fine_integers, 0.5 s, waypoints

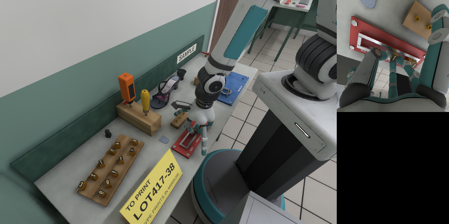R 390 -60 839, 3 -3 -100, -97 -24 -3, 13, tips 0 -14 147, 104 -34 136, 9 12 147, -9 12 146, -104 -34 136. Base. Camera 619 338 1379, -19 -68 -71, -97 23 4
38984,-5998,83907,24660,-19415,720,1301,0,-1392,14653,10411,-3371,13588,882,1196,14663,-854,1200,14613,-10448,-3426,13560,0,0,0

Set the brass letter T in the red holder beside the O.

38981,-6000,83932,24661,-19414,725,1651,0,-1605,14666,10483,-3449,13567,1045,1345,14700,-964,1311,14631,-10416,-3422,13582,11,-17,-1
